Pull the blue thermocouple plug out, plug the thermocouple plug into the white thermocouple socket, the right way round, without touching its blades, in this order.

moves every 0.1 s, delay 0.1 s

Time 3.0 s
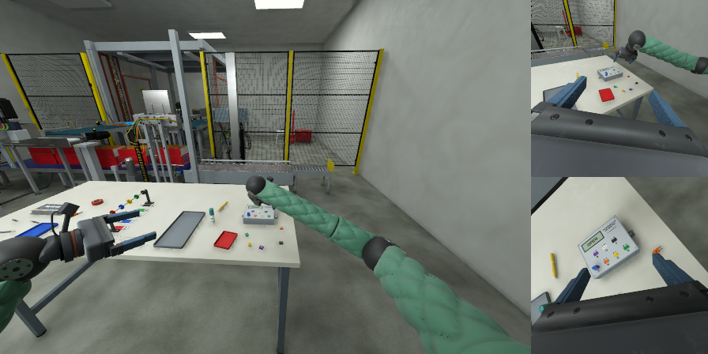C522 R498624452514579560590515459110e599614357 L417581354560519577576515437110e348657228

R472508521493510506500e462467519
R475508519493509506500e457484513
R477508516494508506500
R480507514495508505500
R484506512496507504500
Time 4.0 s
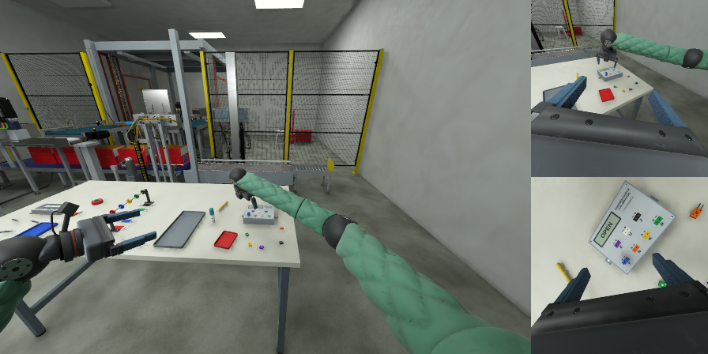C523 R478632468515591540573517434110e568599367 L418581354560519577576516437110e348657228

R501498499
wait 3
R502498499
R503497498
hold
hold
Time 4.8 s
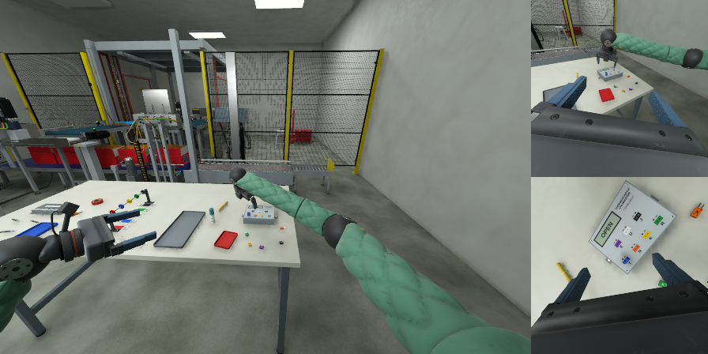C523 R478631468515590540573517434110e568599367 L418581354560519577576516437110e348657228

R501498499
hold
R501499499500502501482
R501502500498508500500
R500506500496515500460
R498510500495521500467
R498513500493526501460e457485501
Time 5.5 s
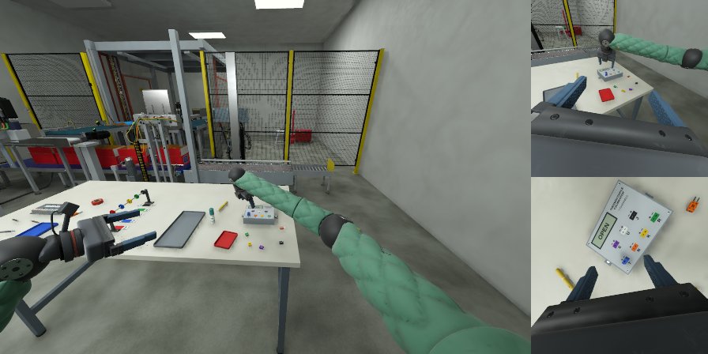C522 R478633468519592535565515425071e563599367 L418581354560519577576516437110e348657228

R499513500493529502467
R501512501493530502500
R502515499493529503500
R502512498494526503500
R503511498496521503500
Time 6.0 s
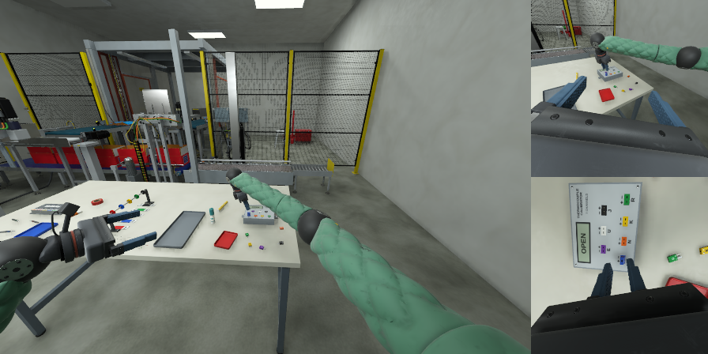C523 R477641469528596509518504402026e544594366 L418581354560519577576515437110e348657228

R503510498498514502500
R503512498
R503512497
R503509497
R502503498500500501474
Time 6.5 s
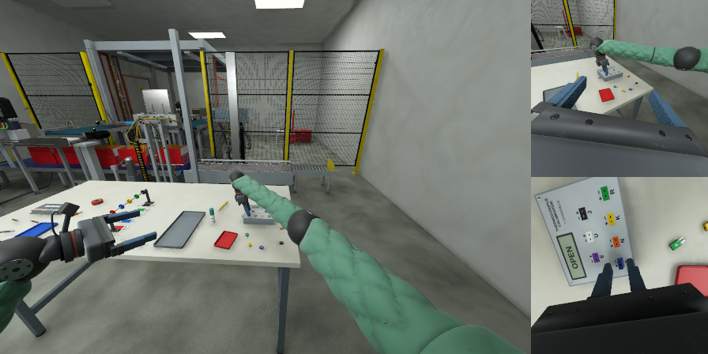C523 R478649469526596499496500400026e537594365 L418581354560519577576516437110e348657228

R501500498
hold
hold
hold
hold
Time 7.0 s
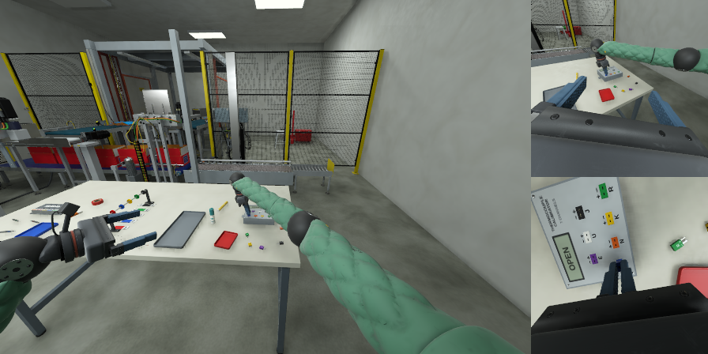C522 R478650469526597499495500400007e537594365 L418581354560519577576516437110e348657228

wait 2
R501496499
R501493499
R501490499
R501486499
R501482499
R501479499
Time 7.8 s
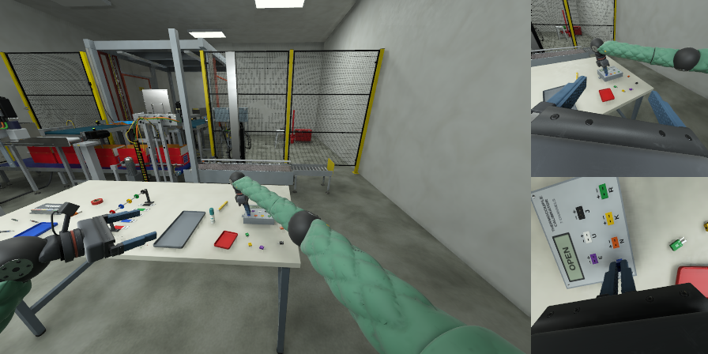C523 R478649468525597498495499400007e538594364 L418581354560519577576515437110e348657227

R501485499
R502494498
R501498498
hold
hold
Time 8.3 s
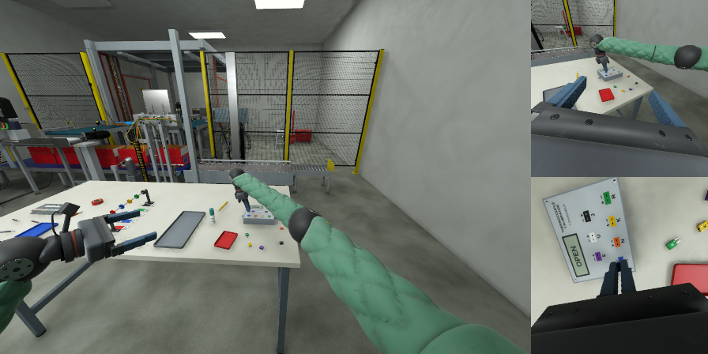C523 R478644469526597499496500400007e538592366 L418581354560519577576515437110e348657228

hold
R503497498500492500500
R504497500500484500500
R506498501500477501500
R506497501500471501500
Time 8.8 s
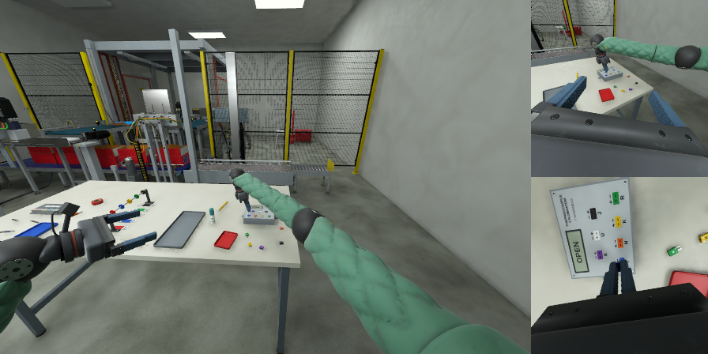C523 R479644470526597503512500401007e541592366 L418581354560519577576516437110e348657228

R507497502500469500500
R506496503500468500500
R506497503500468500500
R508497503500468501500
R508498503500468501500e513505500
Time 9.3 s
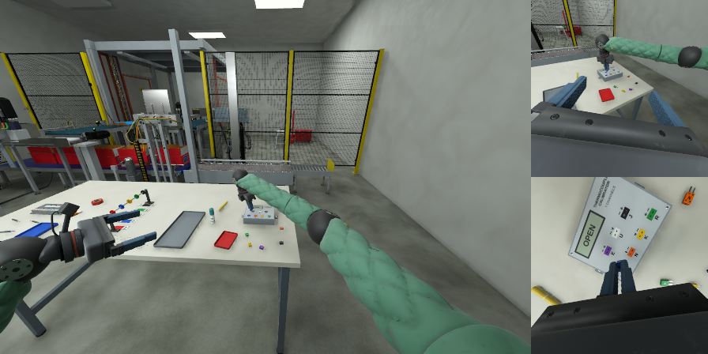C523 R481643472520597516565500424007e554595367 L418581354560519577576516437110e348657228

R508498503500469500500e511505499
R508498503500469500500
R508498503500468500500
R508498503500468501500
R508499503500468501500
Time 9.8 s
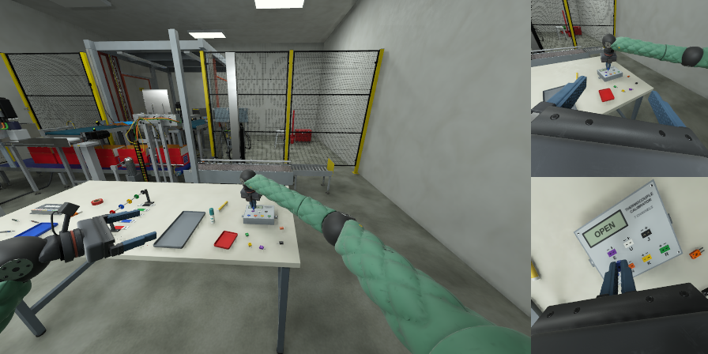C523 R485643474507597525597499474007e567596367 L418581354560519577576516437110e348657228

R508498503500469500500
R508498503500468500500
R507498503500468501500
R508499503500468501500
R508499503500469500500
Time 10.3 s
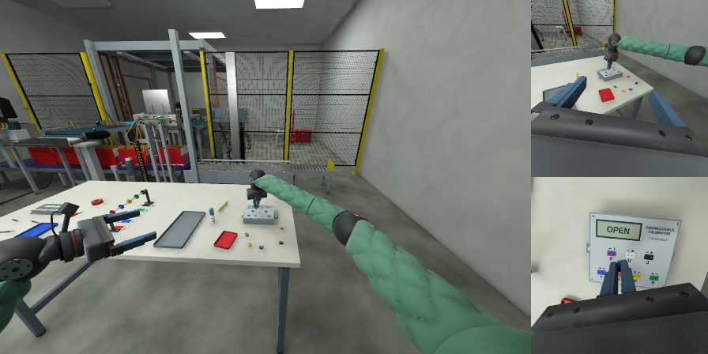C523 R489643477492597524595500532007e576596367 L418581354560519577576516437110e348657228

R507499503500468500500
R506499502500468500500
R506499502500468500500
R506499501500468500500
R505499501500468501500
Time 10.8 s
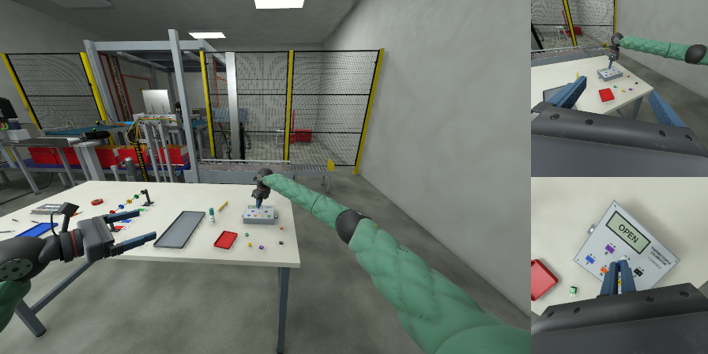C523 R491643479480597515560500580007e578595367 L418581354560519577576516437110e348657227

R504499501500468501500
R504499501500470500500
R503499500500475500500
R503499499500480500500
R502501498500489500500
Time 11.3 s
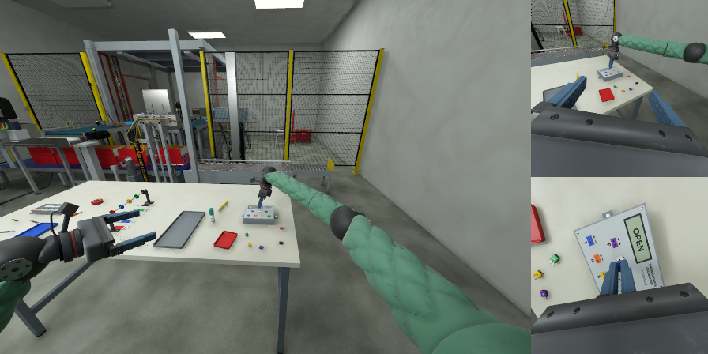C523 R493644480474597502511500599007e573592368 L418581354560519577576515437110e348657227

R502502498
R501503498
R501502499
R501501499
hold
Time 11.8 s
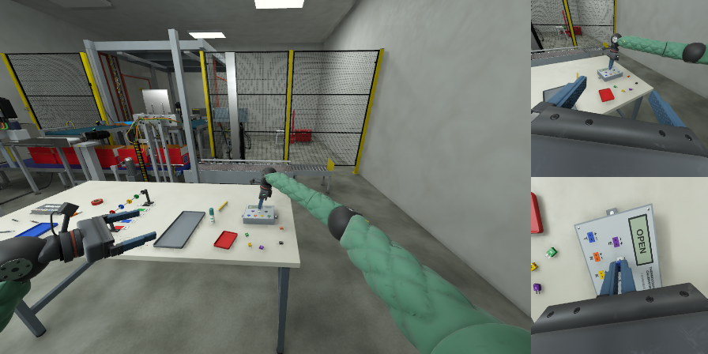C523 R493646480474597501505500600007e571592368 L418581354560519577576516437110e348657227

R502499498
hold
hold
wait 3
R500498498
hold
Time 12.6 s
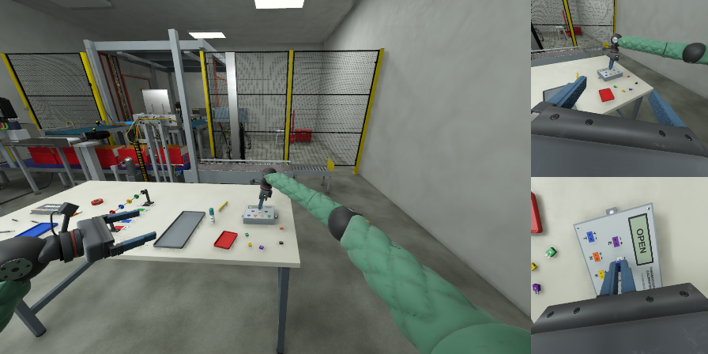C523 R493646480474597501505500600007e571592368 L418581354560519577576516437110e348657227

hold
hold
R501499498501499500500
R501501499
R501501499500500500500
R501501498
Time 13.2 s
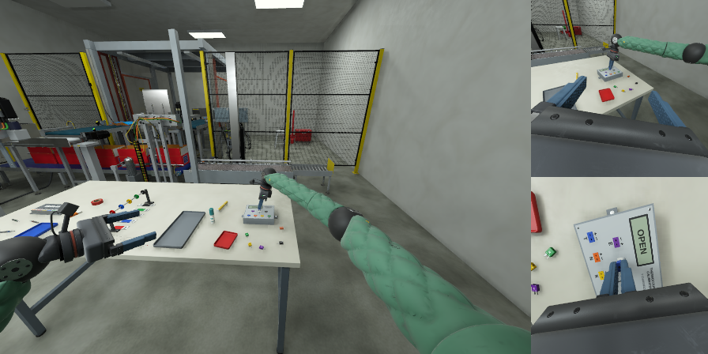C523 R493647479474597501504500600007e571592368 L418581354560519577576516437110e348657227

R501501498
R502501499
hold
hold
R501502498
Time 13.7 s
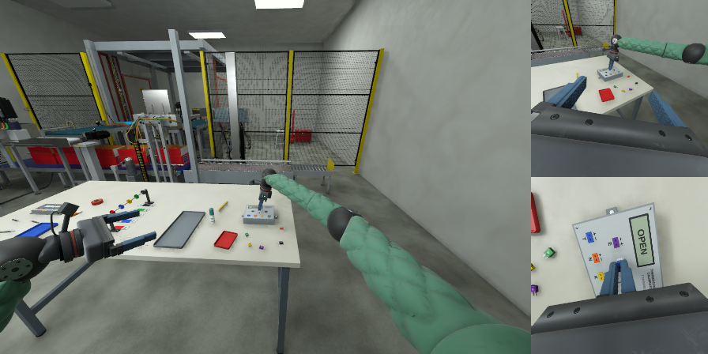C523 R493648480474597501504500600007e571593368 L418581354560519577576516437110e348657228

R501505498
R501507498
R501508498
R502509498
R502510498
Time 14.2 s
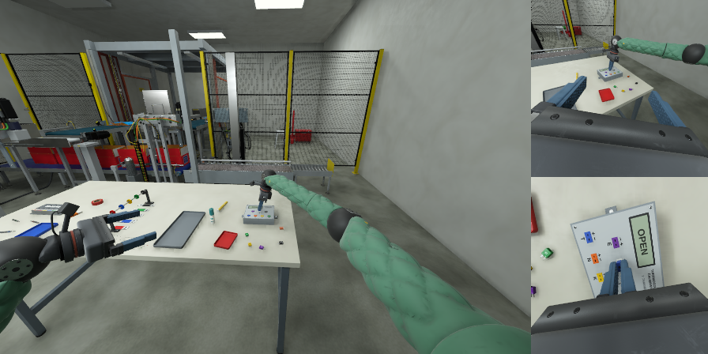C522 R493649480474597502504499600007e570593368 L418581354560519577576516437110e348657228

hold
R501507498
hold
hold
R501504498
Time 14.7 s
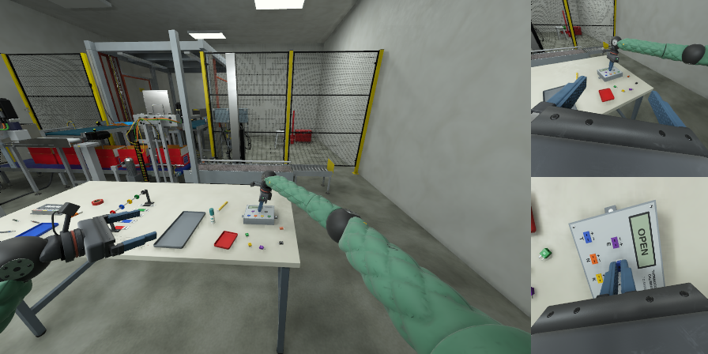C522 R493650480474597502504500600007e570594369 L418581354560519577576516437110e348657228

R501501498
R501499498
R501497498
hold
hold
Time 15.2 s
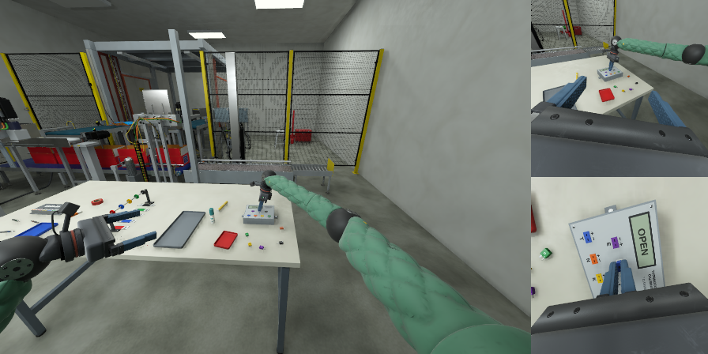C523 R493650480474597501504500600007e570593368 L418581354560519577576515437110e348657228

hold
R501498498 L501498498
R501498498500500500524
hold
R502499498
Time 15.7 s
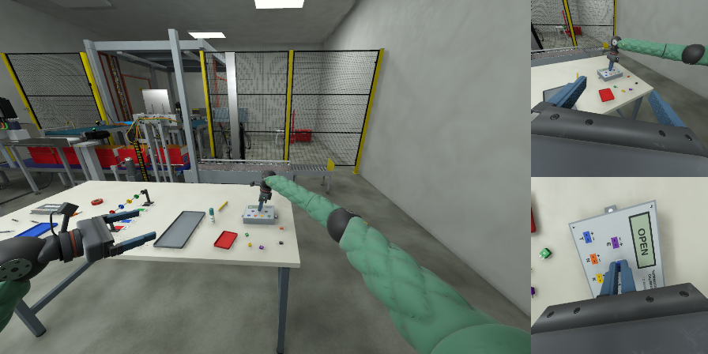C523 R493650480474597501504500600012e570594368 L418581354560519577576516437110e348657227

hold
R502497499
R502490499e485498500
R503481498
R506471497
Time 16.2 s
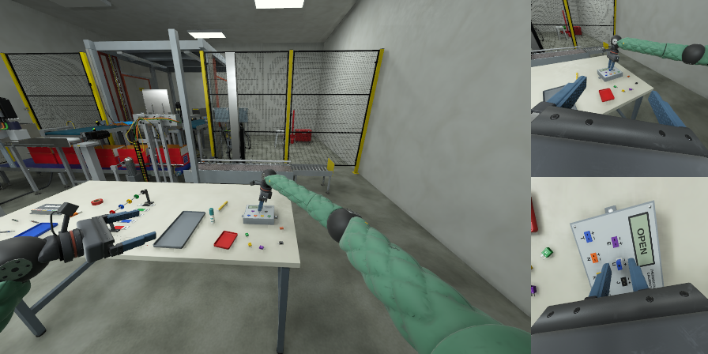C523 R493648480474597501504500600031e570594368 L418581354560519577576516437110e348657227

R509462498
R512460498
R511462498
R510470498
R507481498
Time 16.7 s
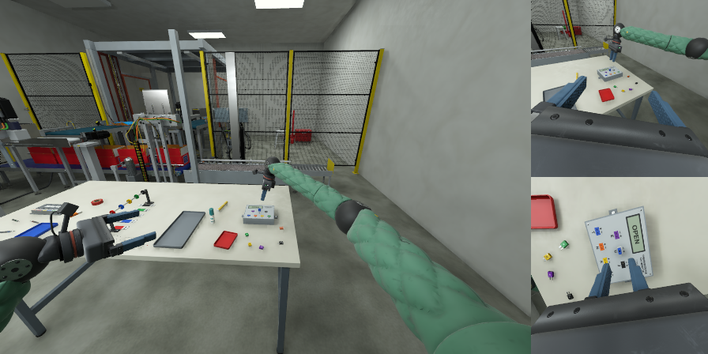C523 R498629479475597501504500600031e576586369 L418581354560519577576516437110e348657227

R504489499
hold
hold
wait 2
R502499498
hold
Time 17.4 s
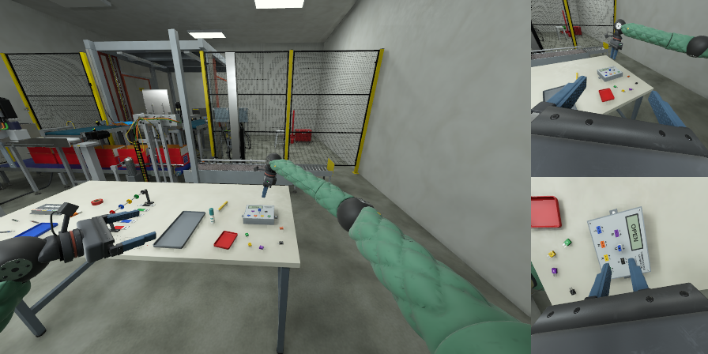C523 R499626479475597501504500600031e578584369 L418581354560519577576516437110e348657227

hold
hold
hold
hold
hold
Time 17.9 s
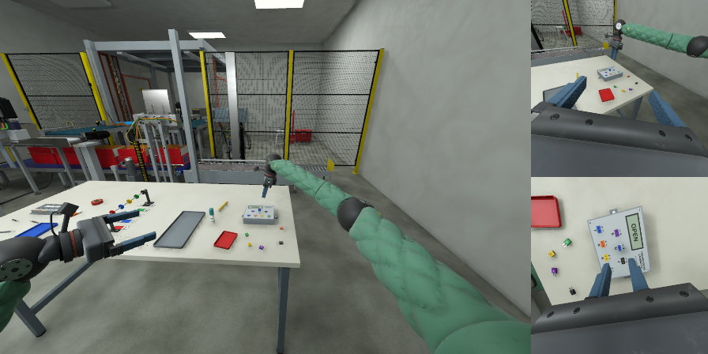C523 R499626479475597501504500600031e578584369 L418581354560519577576516437110e348657227

hold
hold
hold
hold
hold
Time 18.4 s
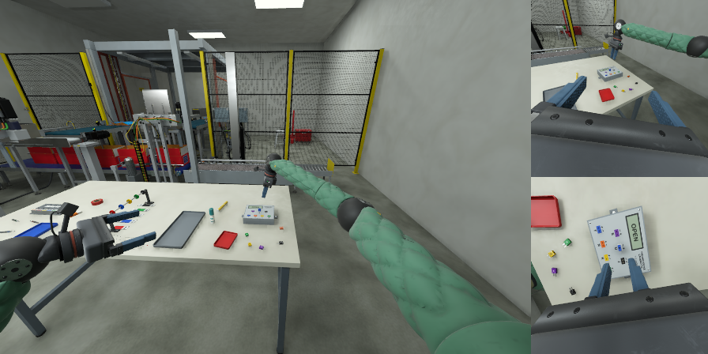C523 R499626479475597501504500600031e578584369 L418581354560519577576516437110e348657227

done
